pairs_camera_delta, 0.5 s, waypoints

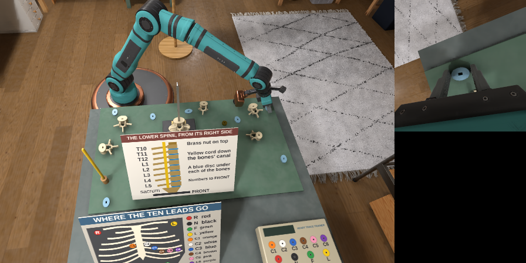R 376 -129 1239, 40 50 77, -2 84 -53, 45. Base. Camera 989, 4 -53 -84

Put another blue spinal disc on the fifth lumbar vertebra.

position x=-3 y=-7 z=-13 rotation rx=+0.2 ry=-1.7 rz=-2.5 grip=-8 | base forward=+0 left=+0 turn_left=+0.0
